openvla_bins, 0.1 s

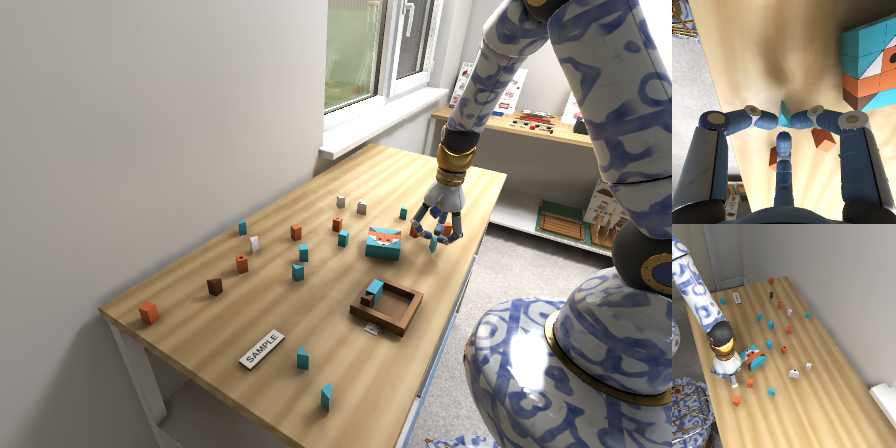R 237 34 834, -5 85 52, -53 -47 71, 17, tips 0 -16 133, 14 8 133, -14 8 132. Base. Camera 489, 5 -85 -52

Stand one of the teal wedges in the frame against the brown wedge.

128 128 128 128 128 128 16 128 130 128 127 127 128 130 127 128 128 128 128
